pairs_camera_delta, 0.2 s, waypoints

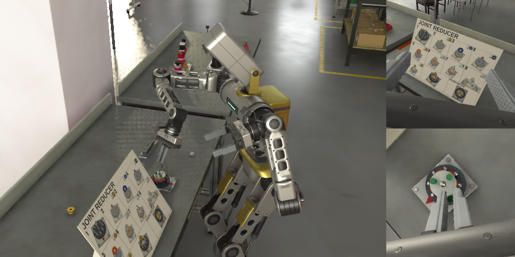R -133 134 1811, -33 93 16, -71 -36 60, 9. L 63 53 1385, -94 34 -4, -19 -40 90, 110. Base. Camera 1951, 2 -86 -50

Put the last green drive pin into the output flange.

R: position x=+4 y=+14 z=-10 rotation rx=+0.0 ry=+0.0 rz=+0.1 grip=-2 | L: position x=+0 y=+0 z=+0 rotation rx=+0.0 ry=+0.0 rz=+0.1 | base forward=+0 left=+0 turn_left=+0.0
